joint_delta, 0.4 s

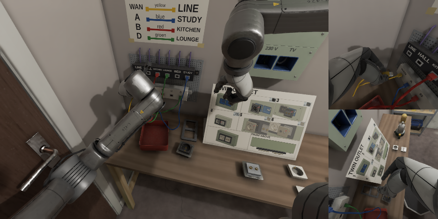R joints 114 90 -99 125 -88 93 13, 485 -346 1131, 62 10 -78, -50 -71 -49, 11, tips 15 31 134, 16 70 135, 7 47 80, -11 44 71. L joints 54 1 -42 91 -8 -101 121, 728 -75 1037, 53 -43 -73, -60 -80 4, 1, tips 16 -38 134, 18 -62 135, 7 -48 67, -11 -47 60. Torso joints 716. Base. Head -17 41. Camera 136 -27 1423, 72 -22 -65, -29 -96 0

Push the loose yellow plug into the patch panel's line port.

R501500500501501500501499t500500500i500500500m500500500r500500499 L659483468281586481633499t506466484i506534481m500500500r500500500 B500500500
